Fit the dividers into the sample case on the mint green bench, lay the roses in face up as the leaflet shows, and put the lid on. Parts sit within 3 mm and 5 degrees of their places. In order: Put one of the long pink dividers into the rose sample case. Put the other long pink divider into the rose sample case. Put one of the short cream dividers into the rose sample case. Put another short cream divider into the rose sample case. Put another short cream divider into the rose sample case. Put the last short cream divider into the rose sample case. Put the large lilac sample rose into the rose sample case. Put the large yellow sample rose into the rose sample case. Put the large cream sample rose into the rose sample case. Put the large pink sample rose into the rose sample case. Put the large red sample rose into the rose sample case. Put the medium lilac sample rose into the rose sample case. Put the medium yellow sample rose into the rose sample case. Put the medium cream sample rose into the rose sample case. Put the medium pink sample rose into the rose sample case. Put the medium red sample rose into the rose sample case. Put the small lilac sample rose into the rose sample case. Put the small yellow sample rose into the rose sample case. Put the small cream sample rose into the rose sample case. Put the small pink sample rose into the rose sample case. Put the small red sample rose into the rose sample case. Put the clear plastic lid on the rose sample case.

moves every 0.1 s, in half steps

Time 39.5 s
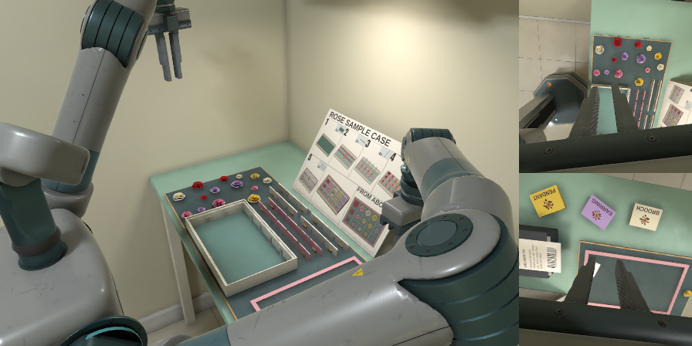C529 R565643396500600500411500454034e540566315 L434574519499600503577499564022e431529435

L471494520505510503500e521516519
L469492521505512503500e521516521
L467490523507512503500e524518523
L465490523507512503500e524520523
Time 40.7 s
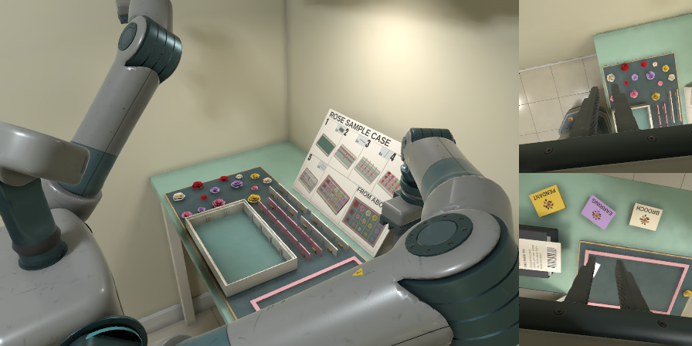C529 R565643396500600500411500454034e540566315 L417566530490598519592502539022e442539445

L469464511511524519500e532534524
L471460508511526521500e532536524
L475458506511528523500e534538523
L478456503512530525500e533540521
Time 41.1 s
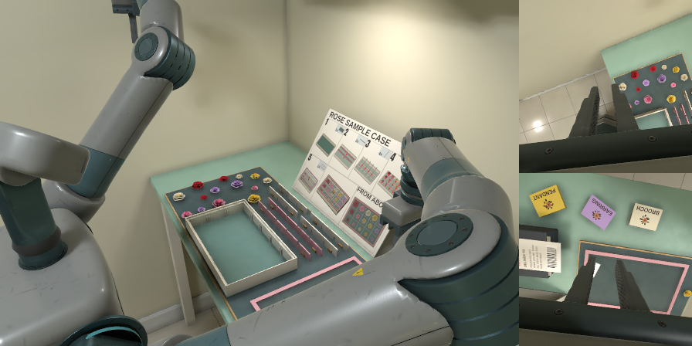C529 R565643396500600500411500454034e540566315 L413559532482594528596511524022e447544448

L482452501512530529500e533542521
L488450498511532531500e533544521
L495448495509532535500e535546521
L501446492509534537500e535548521
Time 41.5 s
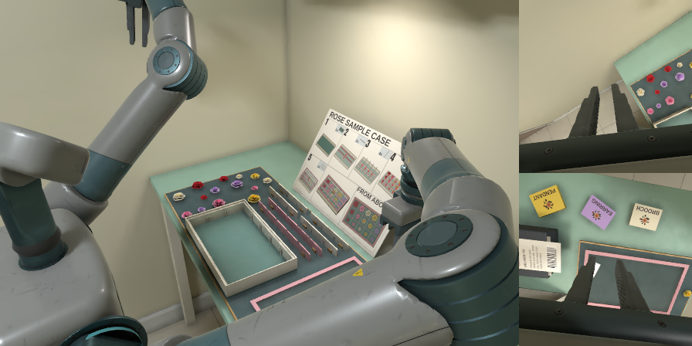C529 R565643396500600500411500454034e540566315 L412551531471588538596529507022e453551451

L508444487508534539500e535550519
L516442484506536544500e535552519
L523442480505536548500e535552517
L531444477503536550500e535556517
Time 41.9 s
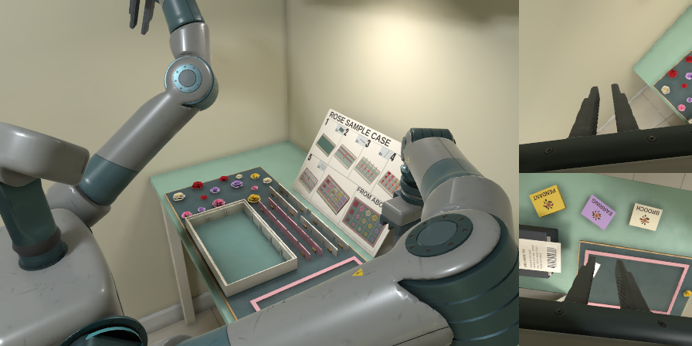C529 R565643396500600500411500454034e540566315 L415541529459576550584553488022e459559454

L532448473500530553500e533560521
L528456470498520557500e532566528
L509466466496502557500e528580540
L480482459498476557500e523594559
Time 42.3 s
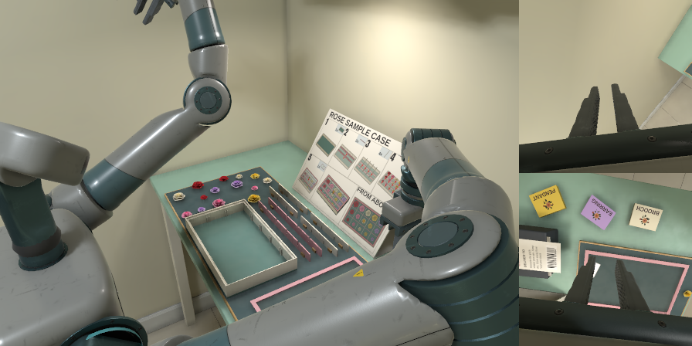C529 R565643396500600500411500454034e540566315 L419533523441560554560577481022e465570458

L445496443506444552500e514608579
L418506423517416546500
R496496501 L415510401528396542500
L428512381536390541500e473622605
